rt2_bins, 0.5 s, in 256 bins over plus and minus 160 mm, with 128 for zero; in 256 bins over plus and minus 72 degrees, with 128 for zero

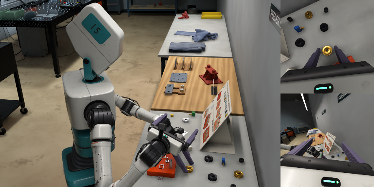R 345 -372 399, 72 69 -7, 65 -71 -28, 128. L 479 -196 26, 36 -42 -83, -76 -65 0, 63. Base. Camera -121 -1372 1059, 26 87 -43, 95 -31 -3

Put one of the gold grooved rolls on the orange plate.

0 128 128 128 128 128 128 0 129 126 121 128 128 128 210 128 128 128
